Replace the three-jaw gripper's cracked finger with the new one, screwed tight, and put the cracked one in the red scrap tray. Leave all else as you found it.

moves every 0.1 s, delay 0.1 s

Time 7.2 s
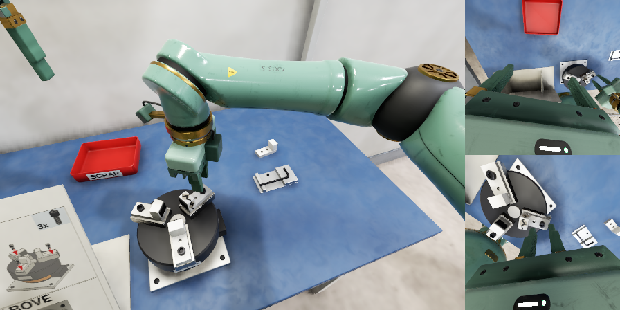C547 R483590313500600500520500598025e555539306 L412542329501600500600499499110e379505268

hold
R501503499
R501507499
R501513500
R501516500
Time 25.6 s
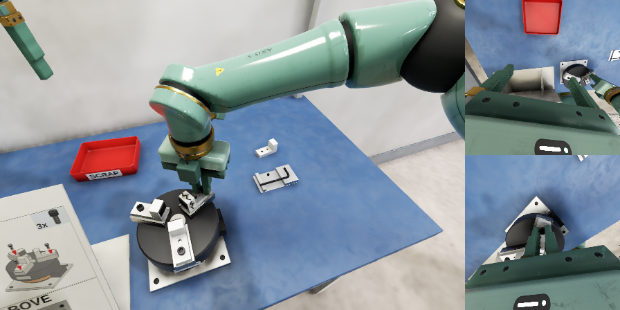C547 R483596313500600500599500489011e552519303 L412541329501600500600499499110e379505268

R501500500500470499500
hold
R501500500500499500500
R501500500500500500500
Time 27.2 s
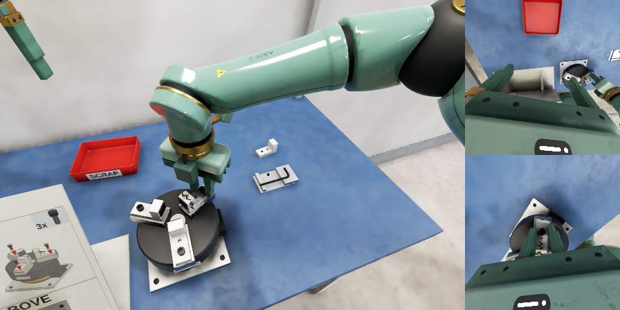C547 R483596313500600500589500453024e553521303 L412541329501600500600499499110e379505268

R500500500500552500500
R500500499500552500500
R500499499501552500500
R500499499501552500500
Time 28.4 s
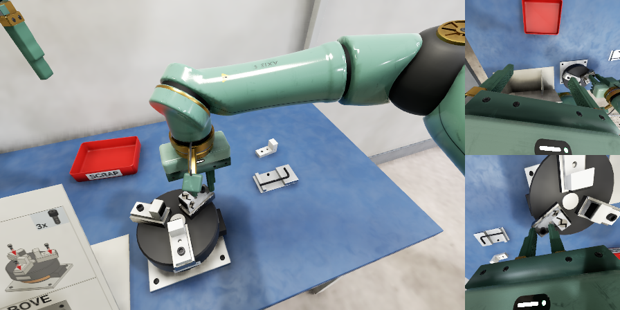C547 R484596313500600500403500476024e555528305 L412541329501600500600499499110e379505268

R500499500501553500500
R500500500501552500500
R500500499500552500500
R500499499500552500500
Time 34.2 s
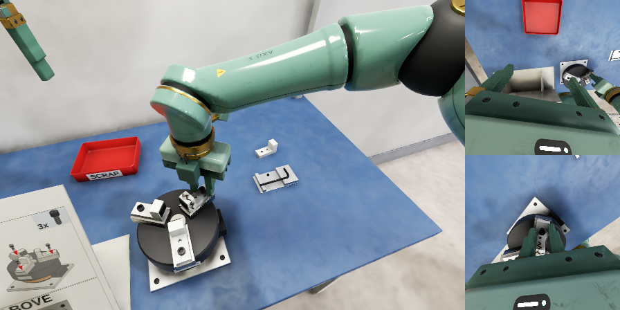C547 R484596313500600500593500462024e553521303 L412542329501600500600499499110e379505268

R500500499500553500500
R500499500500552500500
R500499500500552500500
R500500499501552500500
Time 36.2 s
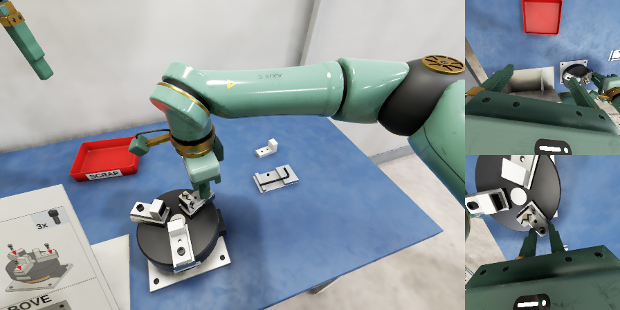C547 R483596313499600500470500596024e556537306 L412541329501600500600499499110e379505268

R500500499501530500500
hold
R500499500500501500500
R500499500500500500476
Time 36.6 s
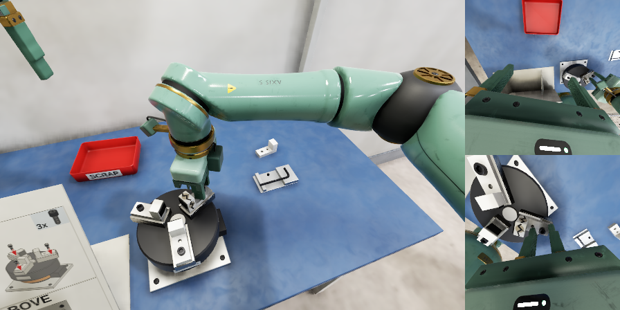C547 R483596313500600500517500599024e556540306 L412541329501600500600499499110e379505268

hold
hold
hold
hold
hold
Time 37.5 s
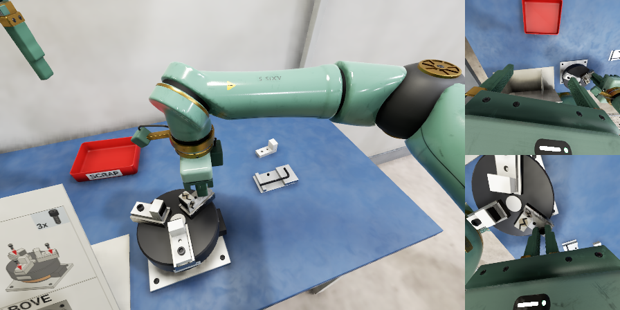C547 R483596313500600500475500597011e556538306 L412541329501600500600499499110e379505268

R501500500500448500500
R501500500500448499500
R501500500500448499500
R501500500500448500500
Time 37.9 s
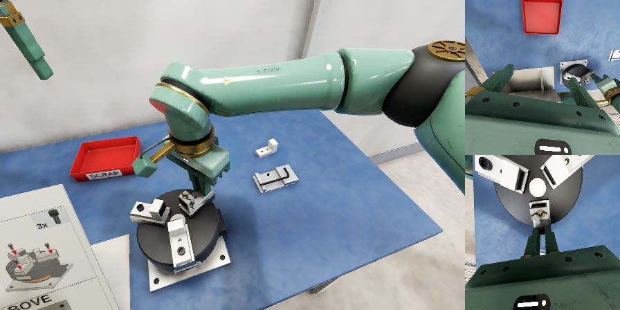C547 R483596313500600500413500550011e555533305 L412541329501600500600499499110e379505268

R501500500500448500500
R501500500500448500500
R501500499500448500500
R501500499500449500500
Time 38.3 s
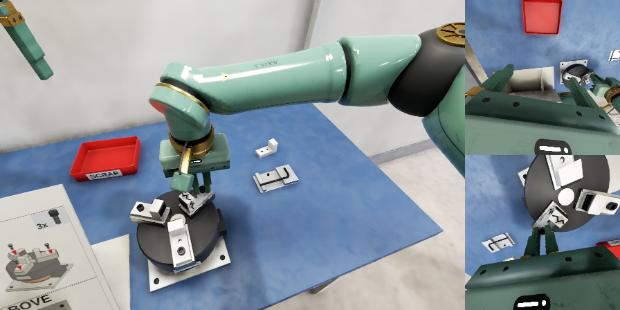C547 R483596313500600500404500472011e555528305 L412541329501600500600499499110e379505268

R501500499500448500500
R501500499500448500500
R501500499500449500500
R501500499500449500500
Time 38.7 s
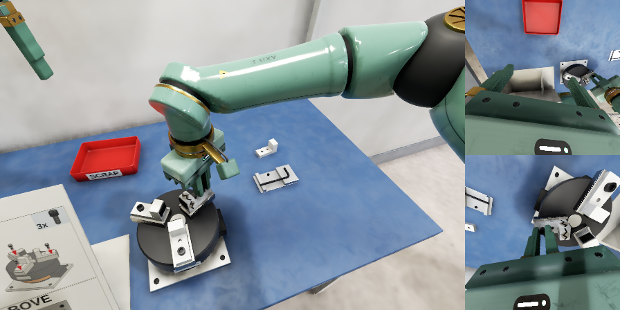C547 R483596313500600500452500412011e554525304 L412541329501600500600499499110e379505268

R501500499500448500500
R501500499500448499500
R501500499500449499500
R502500499499449500500
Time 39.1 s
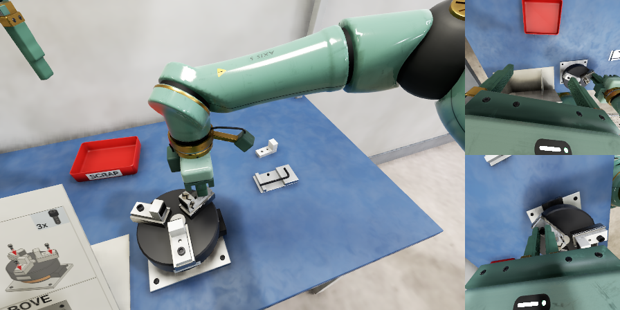C547 R483596313500600500530500405011e553522304 L412541329501600500600499499110e379505268

R502500499499449500500
R502500499500448499500
R501500500500448499500
R501500500499452500500
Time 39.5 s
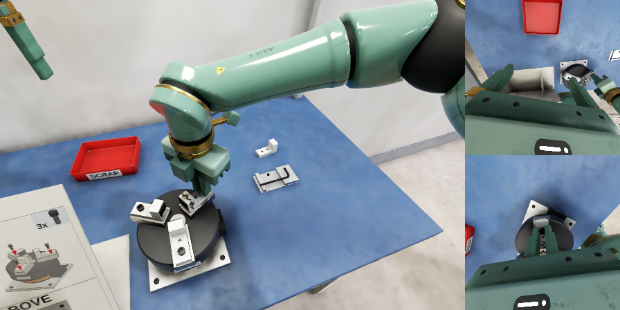C547 R483595313500600501589500454011e553519303 L412541329501600500600499499110e379505268

R501500499500471500500
R501500500500490500500
hold
hold
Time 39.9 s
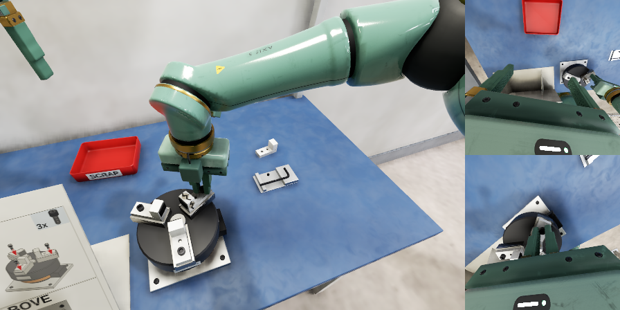C547 R483595313499600500599501489011e552519303 L412541329501600500600499499110e379505268

R501496499 L505503498500501500460
R501491499 L511507496500503500460
R501485499 L520512492500506500460
R501481499 L528518489500509500469
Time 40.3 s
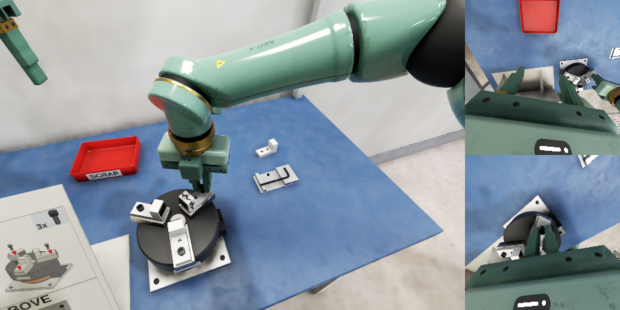C547 R484593313500600500599500489011e553518302 L415544328501600500600499496070e379505268

R503476499 L536524487500512500500
R507473500 L541527485500513500500
R519479499 L544528484500514500500
R533488499 L545528484500514499500
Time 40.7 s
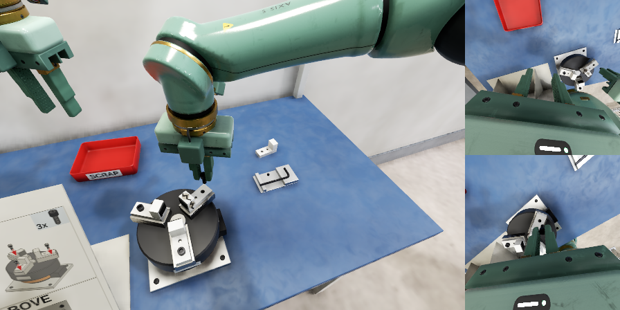C547 R486582313499600500599501489011e555512301 L432555322499600500598500478039e380508272

R545494499 L545529484500514499500
R551498499 L545529484500514499500
R553500499 L544529483500514499500
R553500499 L544529483500514499500
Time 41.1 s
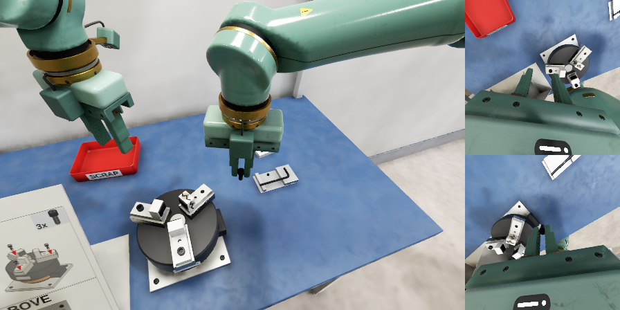C547 R506580312499600500599501489011e573508298 L451568315500600500591500457039e386510281

R547500499 L544528484500514499500
R540500499 L543528485500514499500
R528500499 L537525486500512499500
R517500499 L530522489500509499500
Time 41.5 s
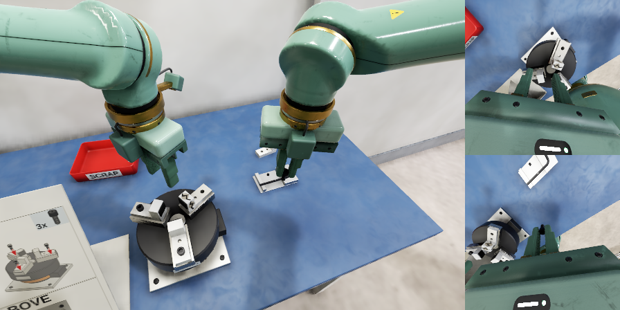C547 R525580312499600500599501489011e592508292 L470580308500600500580500440039e398514292

R508500499 L518516493500505499500
L508510497501503500500
L503505499
L502502499
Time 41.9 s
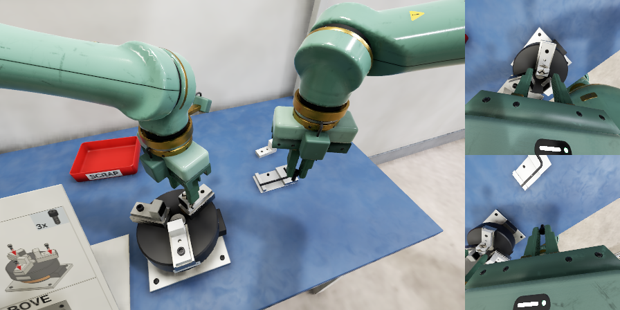C547 R529580312500600500599500489011e596508289 L477586306499600500575501434039e407518298

L501501499
hold
hold
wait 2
L499504499
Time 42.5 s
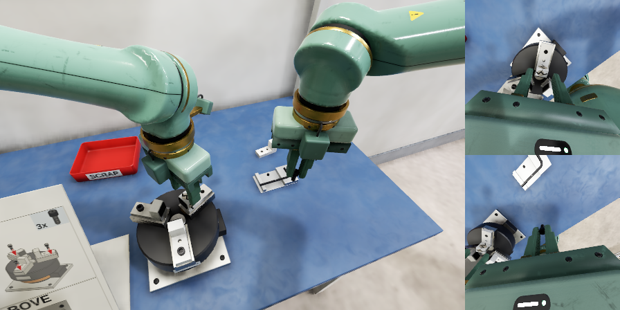C547 R528580312500600500599500489011e596508289 L477587305500600500575501434039e407518298

L499509499
L499516499499499499500
L500520499
L500517499500500500500
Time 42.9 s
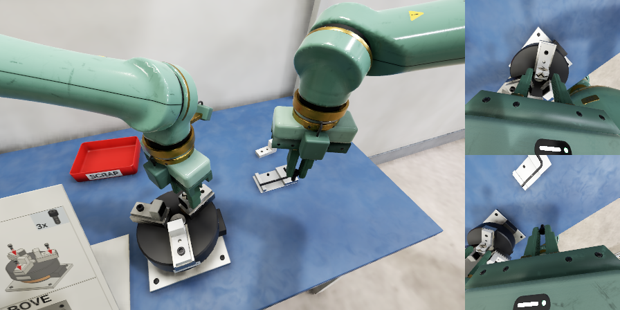C547 R528580312500600500599500489011e596508290 L477591305500600500575500434039e407521299

L500511499
L500505499
hold
L500500500
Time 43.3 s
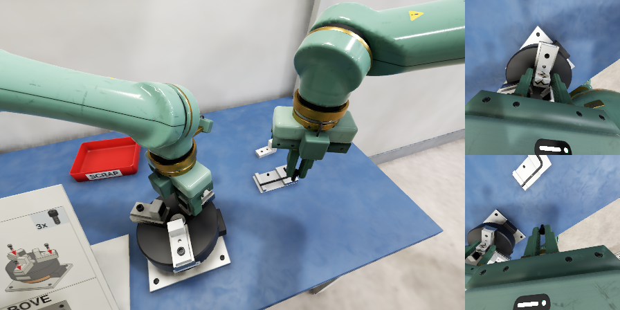C547 R528580312500600500599500489011e596508289 L477597305500600500575500434039e407525300

L500500500500500500461
hold
hold
hold
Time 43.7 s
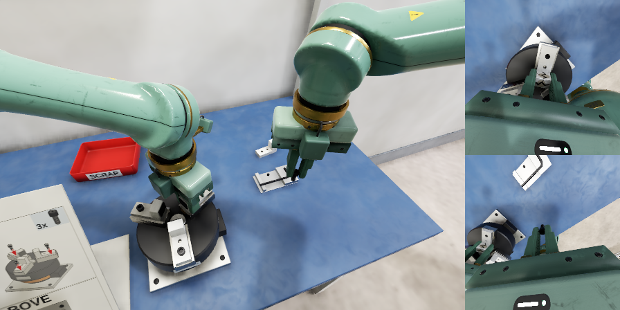C547 R528581312500600500599500489011e596508289 L477597305500600500575500434025e407525300

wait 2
L500495499
L500488499
L500478499
L500470500
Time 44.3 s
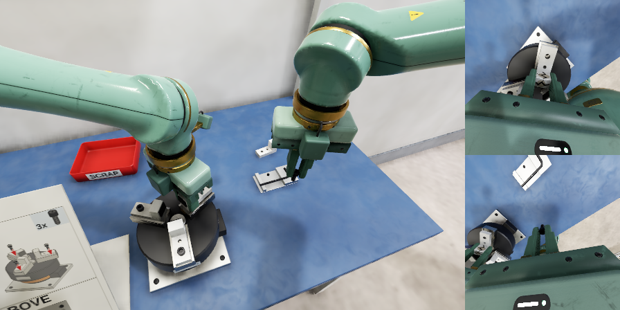C547 R528581312500600500599500489011e596508289 L477593305500600500575500434025e407523300

L497464502500498500500
L491461506500495500500
L481468515500489500500
L470479524500482501500
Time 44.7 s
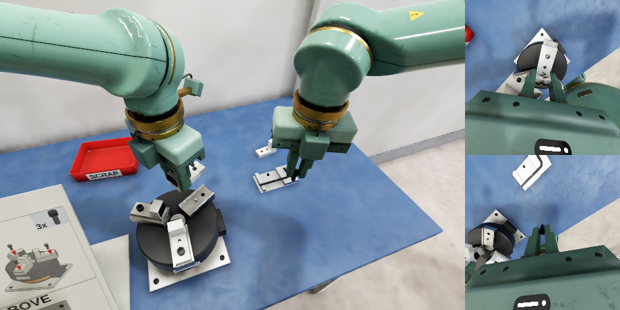C547 R528581312500600500599500489011e596508289 L474578307501600500579499439025e404513295

L461491530500477501500
L457500534500475500500
L456508535500474500500
L456514534501474501500
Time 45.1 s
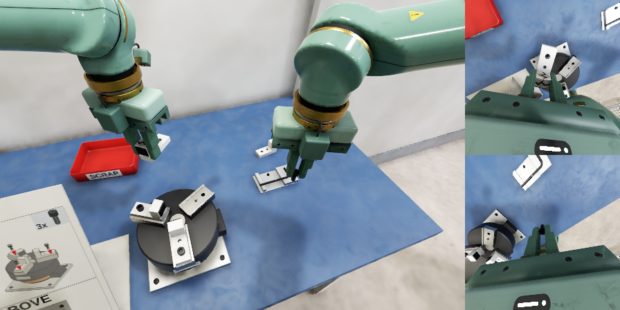C547 R528581312500600500599500489011e596508289 L457575321501600499595499470025e394512288

L458519533501475501500
L459522533501476500500
L460526532501477500500
L460528531501477501500
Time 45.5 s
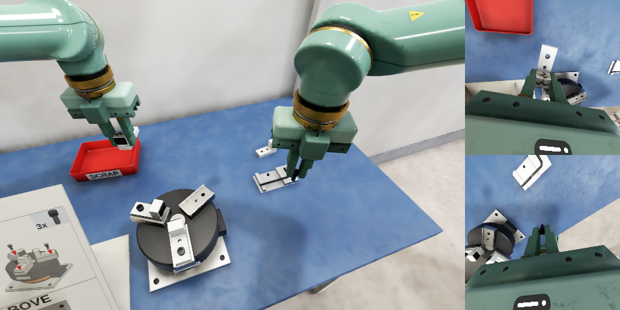C547 R528580312500600500599500489011e596508289 L438584336501600500600499508025e388518286

L461529530501477501500
L463529530501477500500
L466526527501480500500
L471522523501484501500
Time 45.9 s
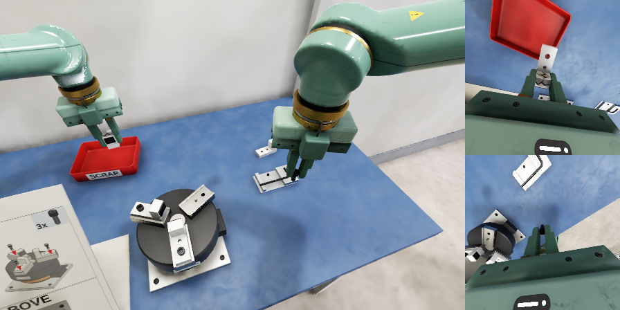C547 R528580312500600500599500489011e596508289 L421596349501600499591499541025e387526287

L481515515501489501500
L490508508501493501500
L496503504
L499501502500499500500
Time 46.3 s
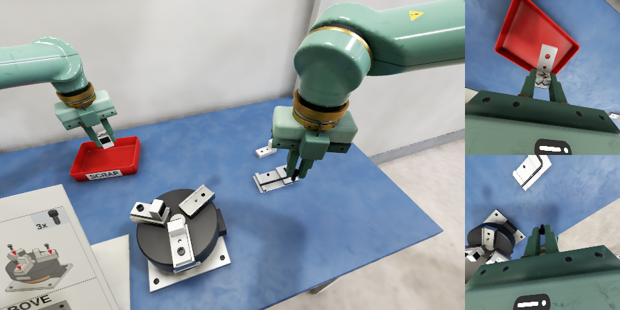C547 R528580312500600500599500489011e596508289 L413602355500600500584500555025e388530289

hold
L500500500
hold
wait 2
L500506499
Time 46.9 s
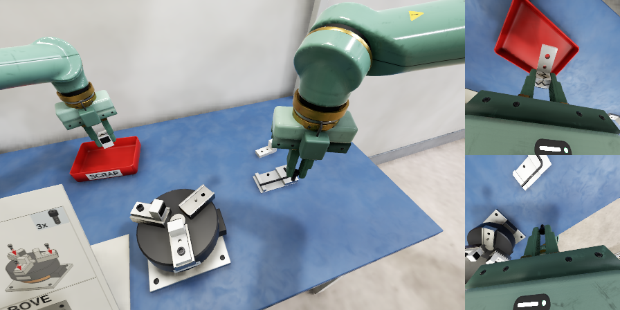C547 R528580312500600500599500489011e596508289 L413602356500600500583500555025e389530290

L500515499
L500526500
L501533500
L500535500
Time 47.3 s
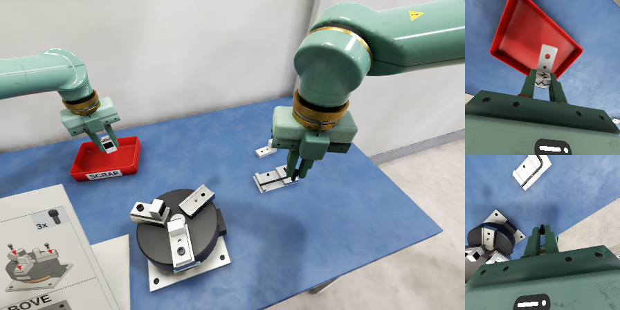C547 R528580312500600500599500489011e596508290 L413609356500600499584500555025e389534291

L500531500
L500523499
L500513499
L500505499
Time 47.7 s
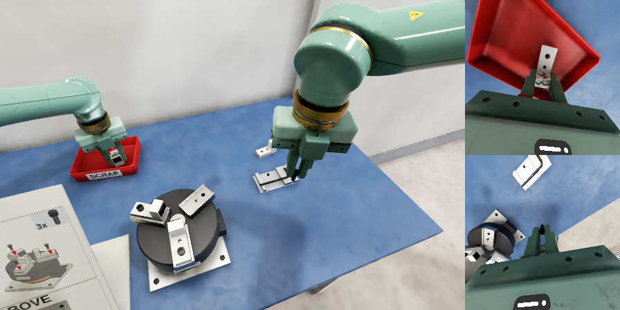C547 R528580312500600500599500489011e596508289 L413623355500600500584500555025e391541292

L500502499500500500514
L500502499500500500512
hold
hold
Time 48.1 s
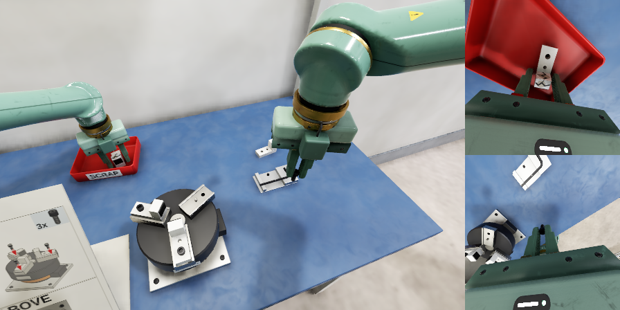C547 R528581312500600500599500489011e596508289 L413625355500600500584500555037e391542292

hold
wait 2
L500499500
hold
L500498500
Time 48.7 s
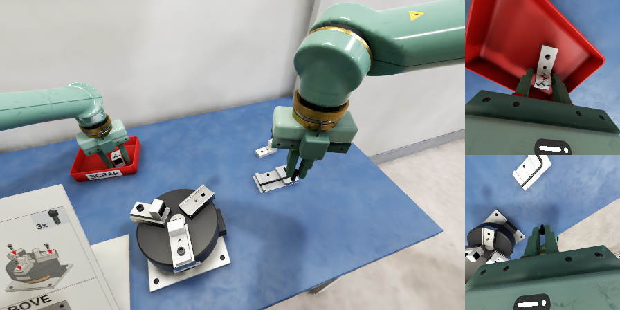C547 R528580312500600500599500489011e596508289 L413624355500600500584500555037e391542292

hold
hold
hold
L500494499
L500486499
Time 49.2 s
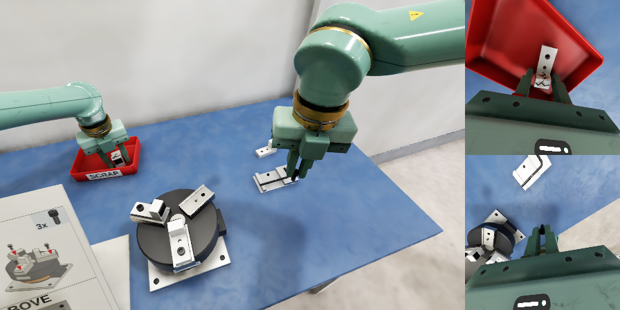C547 R528580312500600500599500489011e596508289 L413624356500600500584500555037e391542292

L500473500
L502462500500502500505
L507454499500508500500e499474498
L512450499500515500497e502474500
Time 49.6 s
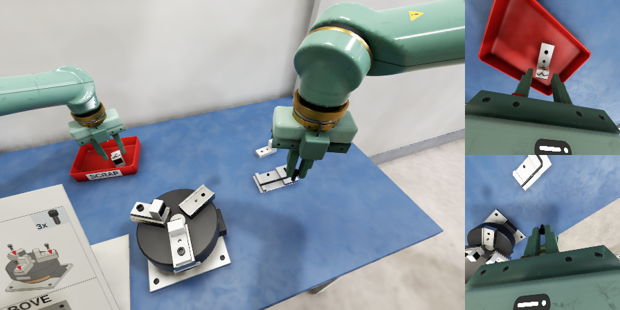C547 R528580312500600500599500489011e596508289 L413613356500600501584500554042e389537291

L518450500499521500500
L520452500499525500500
L519458501500523501500
L516466500500519501500
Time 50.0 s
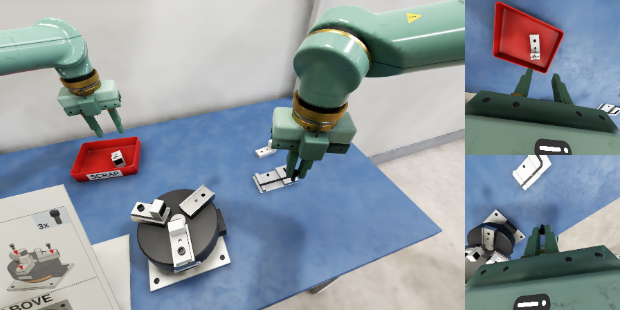C547 R528581312500600500599500489011e596509290 L420592356500600500596499527039e391527291

L511477499499513500500
L506486500499508500500
hold
L501498500
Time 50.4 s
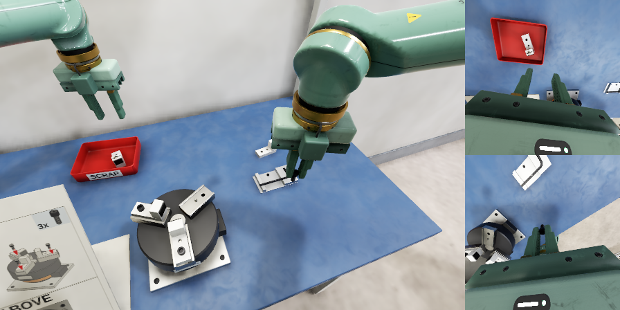C547 R528581312500600500599500489011e596509290 L425581356500600500600500506039e393522292

hold
hold
hold
B502493497
B505481491
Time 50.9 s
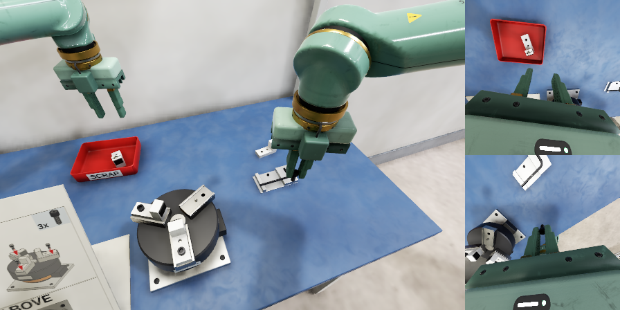C547 R528581312500600500599500489011e596509290 L425581356500600500600500505039e394522292

L503499500500500500500 B508469485
B510459480
L503499500 B512450477
B514444474
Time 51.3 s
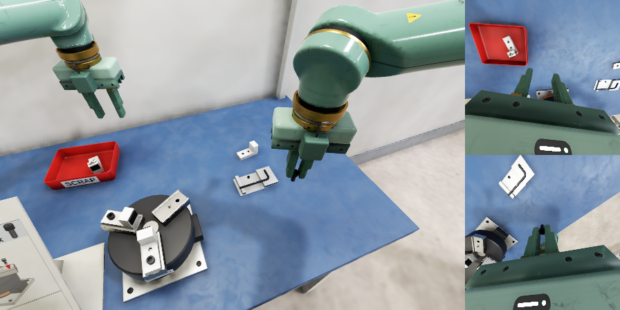C547 R529581312500600500599500489011e596509290 L425581356500600500600500505039e394522292

B515442473
B514442473
B513447475
B511454479
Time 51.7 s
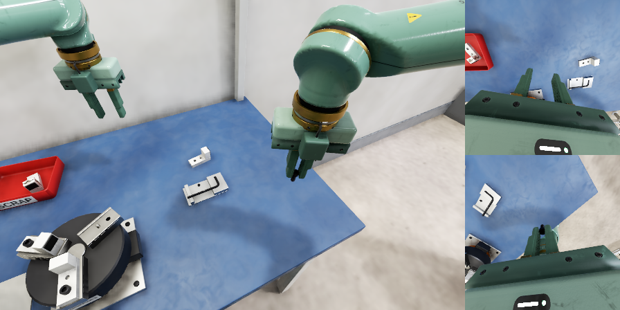C547 R528581312500600500599500489011e595509289 L425581356500600500600500505039e393522291

B509463483
B507475488
B503488494
hold
